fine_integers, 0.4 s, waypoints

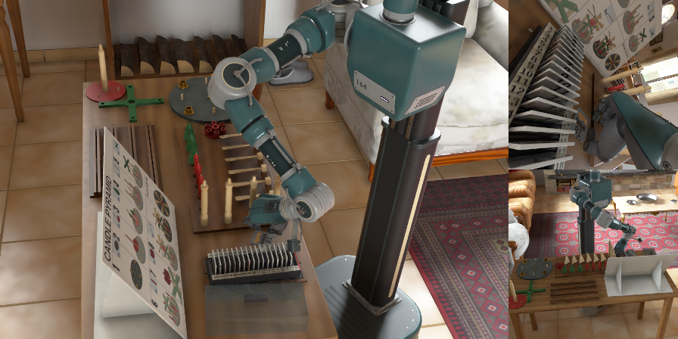R 383 -11 24, -27 -31 -91, 64 -76 7, 7, tips 17 30 107, 18 59 108, 6 43 74, -10 40 66, -22 39 59. Base. Camera 1134 878 1155, -48 -61 -63, -81 59 5
38313,-1105,2414,27199,9728,-5342,665,1748,2979,10670,1812,5940,10805,611,4348,7417,-966,3991,6637,-2154,3904,5942,0,0,0

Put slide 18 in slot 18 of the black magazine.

38313,-1091,2398,27188,9877,-5332,0,1749,3633,10679,1894,5125,10813,605,4362,7443,-971,3991,6651,-2138,3905,5948,4,-10,0
